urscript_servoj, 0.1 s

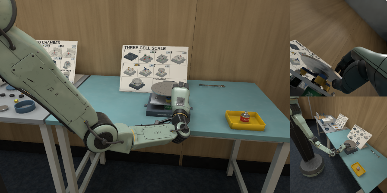R joints -19 23 54 -56 60 59, 642 410 967, 35 89 -28, 10 26 96, 21, tips 19 36 149, 27 76 150, 5 76 150, -16 76 145. Torso joints 675. Base. Camera 300 -480 1405, 18 88 -44, 98 -20 0
servoj([-0.3269, 0.4001, 0.9340, -0.9779, 1.0480, 1.0357])
rq_move(208)
set_thumb([0.019, 0.036, 0.149])
set_index([0.027, 0.076, 0.150])
set_middle([0.005, 0.076, 0.150])
set_ring([-0.016, 0.076, 0.145])
set_torso([0.675])
set_base([0.000, 0.000, 0.0000])

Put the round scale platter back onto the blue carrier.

servoj([-0.2735, 0.3316, 1.0413, -1.0192, 1.0738, 1.1052])
rq_move(209)
set_middle([0.005, 0.077, 0.150])
set_base([0.000, 0.000, -0.0004])
